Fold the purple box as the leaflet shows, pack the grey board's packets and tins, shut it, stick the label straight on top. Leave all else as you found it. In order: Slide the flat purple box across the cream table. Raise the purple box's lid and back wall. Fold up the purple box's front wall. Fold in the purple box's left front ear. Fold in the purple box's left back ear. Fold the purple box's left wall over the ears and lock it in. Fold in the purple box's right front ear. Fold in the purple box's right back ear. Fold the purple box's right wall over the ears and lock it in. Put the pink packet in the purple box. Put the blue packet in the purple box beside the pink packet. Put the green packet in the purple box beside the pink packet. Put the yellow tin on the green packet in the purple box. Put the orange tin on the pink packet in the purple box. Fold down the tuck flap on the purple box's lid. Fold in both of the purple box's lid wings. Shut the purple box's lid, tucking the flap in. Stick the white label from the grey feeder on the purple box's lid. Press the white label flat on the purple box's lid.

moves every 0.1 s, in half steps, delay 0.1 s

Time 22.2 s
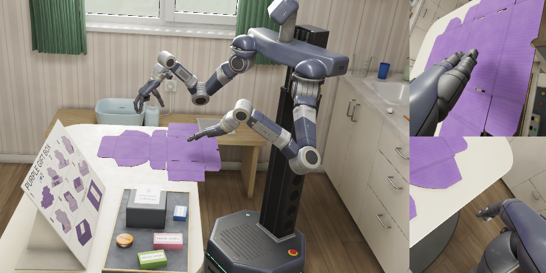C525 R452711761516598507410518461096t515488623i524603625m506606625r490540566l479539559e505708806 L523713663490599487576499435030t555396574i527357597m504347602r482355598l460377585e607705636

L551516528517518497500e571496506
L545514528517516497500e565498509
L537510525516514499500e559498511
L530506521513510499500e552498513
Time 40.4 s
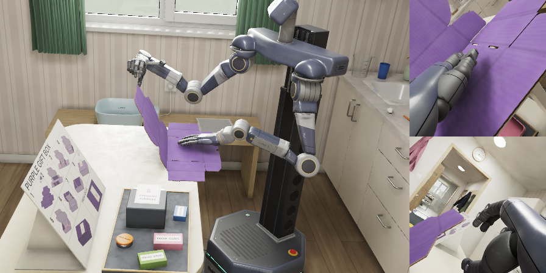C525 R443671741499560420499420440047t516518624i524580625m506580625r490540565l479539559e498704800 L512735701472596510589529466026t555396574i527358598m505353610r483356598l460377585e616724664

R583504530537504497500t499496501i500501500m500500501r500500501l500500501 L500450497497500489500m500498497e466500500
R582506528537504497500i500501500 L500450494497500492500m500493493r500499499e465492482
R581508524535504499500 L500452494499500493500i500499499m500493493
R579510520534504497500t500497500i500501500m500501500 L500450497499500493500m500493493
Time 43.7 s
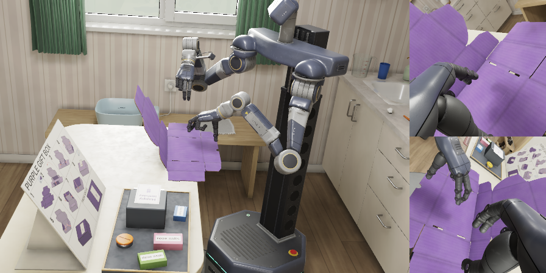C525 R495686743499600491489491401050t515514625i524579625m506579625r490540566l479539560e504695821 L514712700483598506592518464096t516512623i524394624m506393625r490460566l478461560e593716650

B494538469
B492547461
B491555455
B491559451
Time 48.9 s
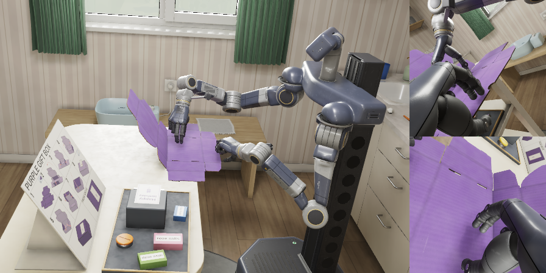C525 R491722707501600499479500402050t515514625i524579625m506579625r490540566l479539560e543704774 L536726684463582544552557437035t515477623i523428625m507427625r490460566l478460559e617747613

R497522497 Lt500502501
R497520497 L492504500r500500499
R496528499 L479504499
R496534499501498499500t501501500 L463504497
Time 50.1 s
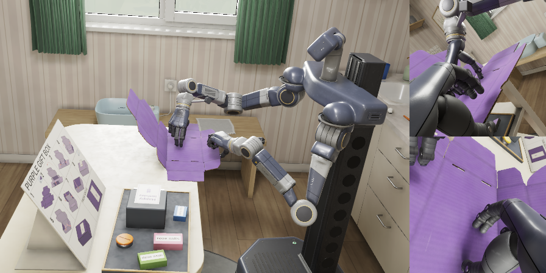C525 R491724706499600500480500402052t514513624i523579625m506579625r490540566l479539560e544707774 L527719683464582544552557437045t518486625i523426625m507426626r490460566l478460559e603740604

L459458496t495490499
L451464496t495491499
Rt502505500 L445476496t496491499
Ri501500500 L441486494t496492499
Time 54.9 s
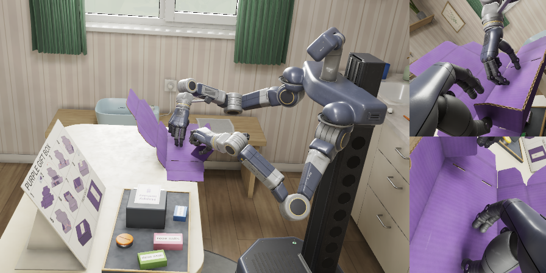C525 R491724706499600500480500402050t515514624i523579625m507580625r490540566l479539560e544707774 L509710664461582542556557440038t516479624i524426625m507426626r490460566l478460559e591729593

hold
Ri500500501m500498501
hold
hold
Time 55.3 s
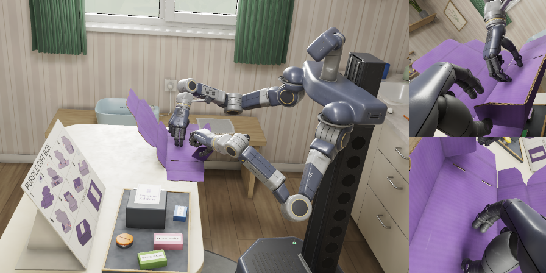C525 R491724706499600500480500402050t515514624i523579626m506580625r490540566l479539560e544706774 L508710663461582542556557440040t515480624i524426625m507426626r490460566l478460559e592729593

R497536500500500497500m500498500 L493506499
L492506497
hold
hold
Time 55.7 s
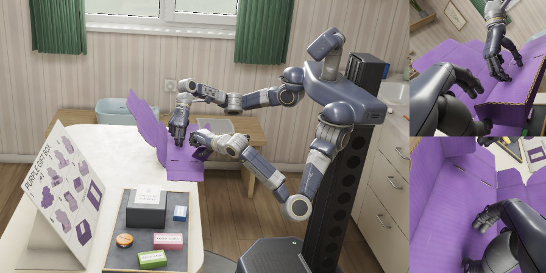C525 R491724707499600499480499402049t515515624i523579626m506579626r490540566l479539560e544707774 L508710663461582542556557440040t515480624i524426625m507426626r490460566l478460559e592729593

Ri501500500
Rt502509500i501500499
L484506490501494493500
L470508473506486483500
L460508460507480476500
L458510455507476473500
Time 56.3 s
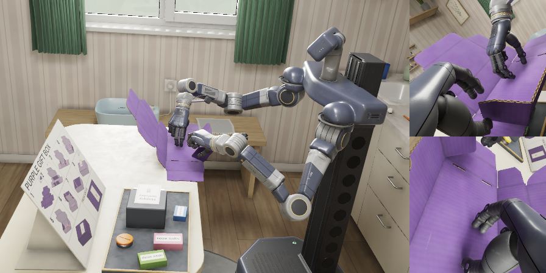C525 R491724707499600500480500402049t515515624i524579625m506579625r490540566l479539560e544706774 L506710660463583541562555444040t515480624i524426625m507426626r490460566l478460559e591728593

Rt502508500i499501500m500500501 L458510455506476475500
L458510458507476476500
L458510458508476475500
L458508455508478475500
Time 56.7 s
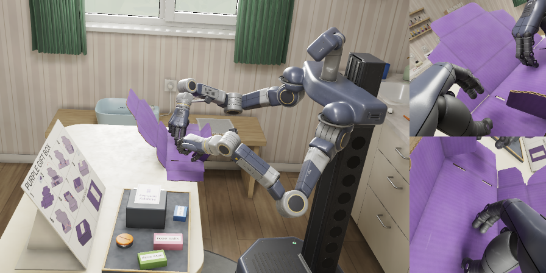C525 R491724707499600501480500402049t515515624i524579625m506579625r490540566l479539560e544706774 L498712651473587540581544460040t515480624i524426625m507426626r490460566l478460559e587724591

Ri500501501m500501500 L456512459507478476500e490474482
L455518463507476476500
L452526472508476477500
Rt502507500 L446534483511476477500
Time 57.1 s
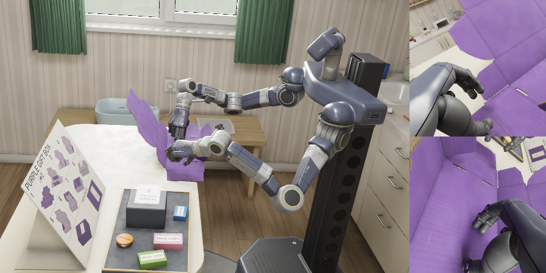C525 R491724707499600501480500402049t515515624i523579625m506579625r490540566l479539560e544706774 L491713643481589542592531475040t515480624i524426625m507426626r490460566l478460559e581718589

L442544493513476479500
L441548500511474480500
Rt502506500 L448542524510478484500
L462530561507486490500
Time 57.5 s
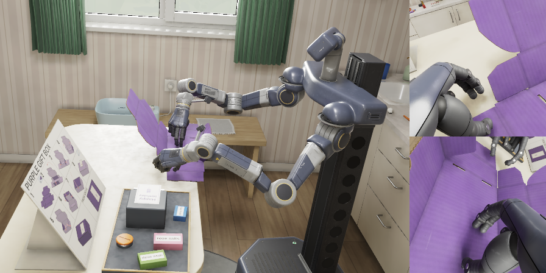C525 R491724707499600500480500402049t515515624i523579626m506579625r490540566l479539560e544706774 L480722640489587547599514498040t515480624i524426625m507426626r490460566l478460559e575715594

L484514564503492494500
Ri501501500 L514500537t499501501e513506490
Rt502505500 L533486513t499502501
L545478503500500500500
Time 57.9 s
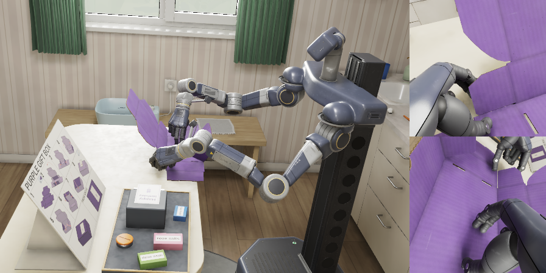C525 R491724707499600500480500402049t515516624i524580626m506579625r490540566l479539560e544706774 L478723651490586549599508506039t515480624i524426625m507426626r490460566l478460559e571715598

L544480510
Rt501505500 L533484518
L518484530
L507482541
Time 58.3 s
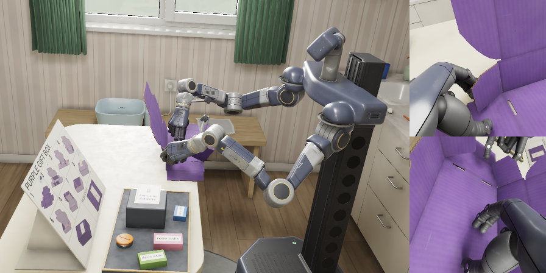C525 R491724707499600500480500402049t515515624i524579625m506579625r490540566l479539560e544706774 L488718653489586549599509506041t515481625i523425625m507426626r490460566l478460559e575717595

Rt501504501 L496486549i501502501
Rm500500501 L486492554e480486508
L480500548i501501500
L477508540
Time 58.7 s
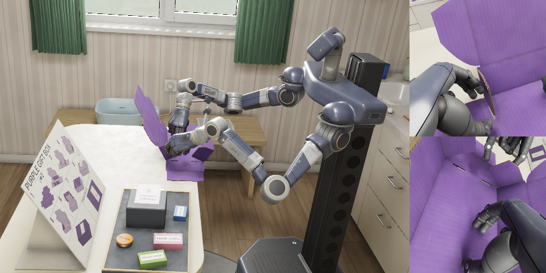C525 R491724707499600501479500402049t515515625i524579625m506579625r490540566l479539560e544706774 L489714663489586549599509506040t515481625i524426626m507426626r490460566l478460559e571715598

Rt501504500 L476512530
Rm500501500 L477512523i500499500
L490508504i500498500
L506500477
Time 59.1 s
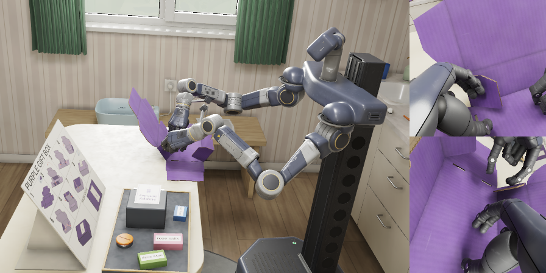C525 R491724706499600501480501402049t515515625i524579625m506579625r490540566l479539560e544706774 L486715670490586549599509506039t515481625i524427625m507426626r490460566l478460559e567713602

Rt500503500 L514500446
L511510421e547516453
L504514431e541512459
L499510467
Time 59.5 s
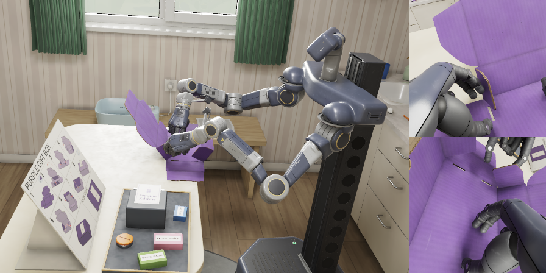C525 R491724707499600501480500402049t515515624i524579625m506579625r490540566l479539560e544706774 L489714662489586549599509506040t515481625i524426625m507426626r490460566l478460559e572716597

Rm501501501 L494506494
hold
hold
Rt500503500
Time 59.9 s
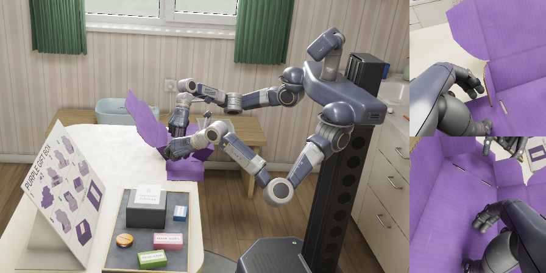C525 R491724706499600500479500402049t515515624i524579625m506579625r490540566l479539560e544706774 L490715655489586549599509506040t515481625i524426625m507426626r490460566l478460559e574716595

Ri500501501 L494504497499502501500t500503500i500496500m500496500
L508506486496510510500t500512500i500488500m500488500
Rt500503500 L525508475492518520500t500520500i500481500m500480500
Rm500502500 L534510469487522524500t500518500i500483500m500483500
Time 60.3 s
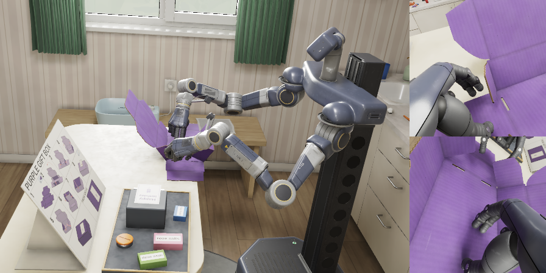C525 R491724707499600500479499402049t515515624i524579626m507579625r490540566l479539560e544707774 L492715653487587548599515501056t515488625i524417626m507418626r490460566l478460559e576717594

Rt500502500 L535510467486522525500m500490499
L533508467487522524500
Ri500502500 L533508467487522524500
L533510467489522525500
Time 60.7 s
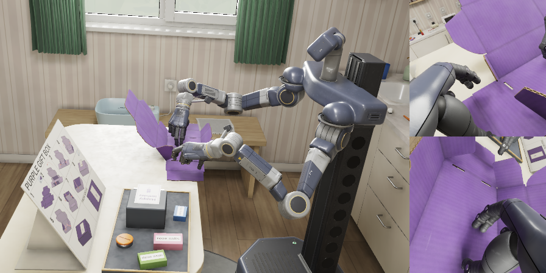C525 R491724706499600499480499402050t515514624i524579626m507581625r490540566l479539560e544707774 L501716646477588542593533482084t515503625i524404626m507404625r490460566l478460559e589725590

L534510469489522525500
Rt501502501i500502500m500499500 L534510466489522525500e576530497
L540516460490522524500
L545526449496520527500
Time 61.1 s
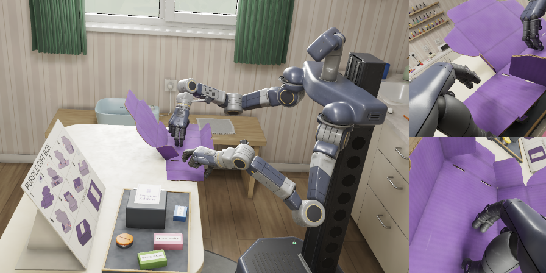C525 R491724706499600500480499402050t515514624i523579626m506581625r490540566l479539560e544707774 L508717639466586539582547466084t515503625i524404626m507404625r490460566l478460559e602731589

L552534442501520527500
Rt501503501 L555536436504522527500
L552540436506522528500
Ri500503500m500499501 L540558449507518527500
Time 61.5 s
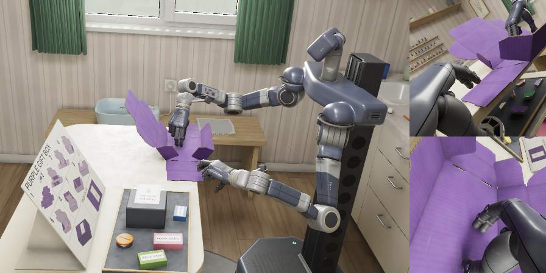C525 R491724706499600500480500402050t515514625i523579625m506580625r490540566l479539560e544707774 L522724625453576546561565454084t515503625i524404626m507404625r490460566l478460559e619740598

Ri501503500 L523576463510512524500
L500594486513508521500
L483598506514504517500
L475566523510502510500
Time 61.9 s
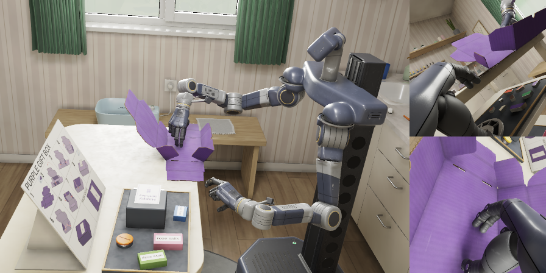C525 R491724706499600501480500402051t515514625i524581625m506579625r490540566l479539560e544706774 L526740620444561555544579457084t515503625i524404626m507404625r490460566l478460559e625746611

Rm500499500 L472524531506500503500e510508533
Ri500499500 L472506534504500501500
L473502533
Rt502504500 L480488523
